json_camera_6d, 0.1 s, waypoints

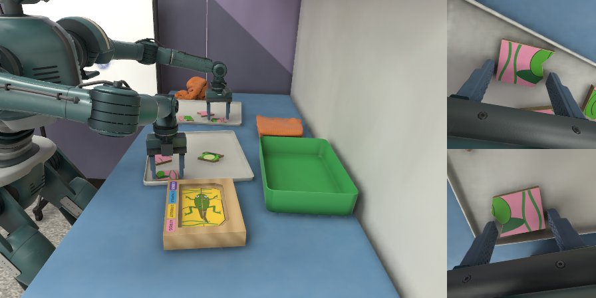R -166 72 974, -3 91 42, 98 -5 19, 69. L -23 -143 1453, -2 91 42, -99 5 -16, 71. Base. Camera 498, 3 -91 -42
{"right": {"position": [-0.166, 0.072, 0.974], "rotation": [-0.196, -0.416, 0.888, 0.980, -0.054, 0.191], "gripper": 0.069}, "left": {"position": [-0.023, -0.143, 1.453], "rotation": [0.170, 0.415, -0.894, -0.985, 0.049, -0.164], "gripper": 0.071}, "base": [0.000, 0.000, 0.000]}

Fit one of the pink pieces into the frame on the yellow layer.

{"right": {"position": [-0.166, 0.075, 0.975], "rotation": [-0.192, -0.413, 0.890, 0.981, -0.058, 0.185], "gripper": 0.069}, "left": {"position": [-0.024, -0.140, 1.454], "rotation": [0.169, 0.421, -0.891, -0.985, 0.051, -0.163], "gripper": 0.071}, "base": [0.000, 0.000, 0.000]}
